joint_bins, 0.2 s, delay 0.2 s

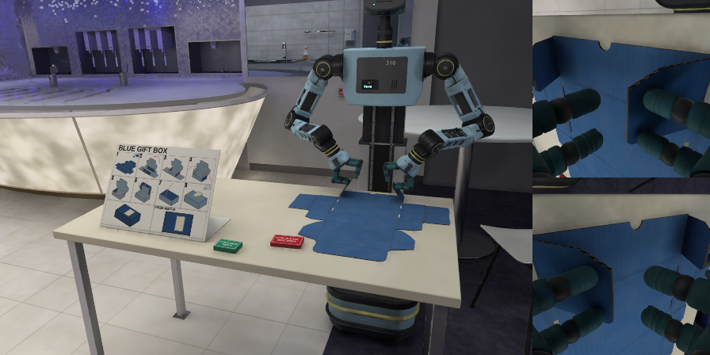R joints -5 32 -29 117 54 -73 -55, 324 -61 60, 0 60 -80, 1 80 60, 31, tips 19 -24 110, 19 23 109, -19 23 109, -19 -22 109. L joints -4 34 -28 116 57 -73 -58, 328 74 58, -1 -60 -80, 1 80 -60, 29, tips 19 23 109, 19 -22 109, -19 -22 109, -19 21 108. Torso joints 768. Base. Camera 1901 187 612, -88 -35 -32, -35 94 -4

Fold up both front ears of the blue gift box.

128 129 128 128 128 129 128 78 128 128 128 128 128 128 128 128 128 128 128 128 128 128 128 128 128 128 128 83 128 128 128 128 128 128 128 128 128 128 128 128 128 128 128 128
